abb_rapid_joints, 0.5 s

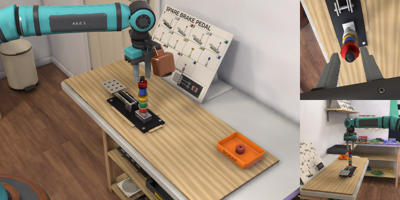R joints 46 6 86 0 88 65, 515 -478 203, 0 0 -100, 93 -36 0, 36. Camera -416 -1116 887, 69 45 -57, 54 -84 -1
MoveAbsJ [46.5,5.9,86.4,-0.1,87.5,64.8], vmax, fine, tool0;
g_MoveTo 35.9;

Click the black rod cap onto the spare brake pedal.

MoveAbsJ [46.6,5.7,82.1,-0.1,92.0,64.7], vmax, fine, tool0;
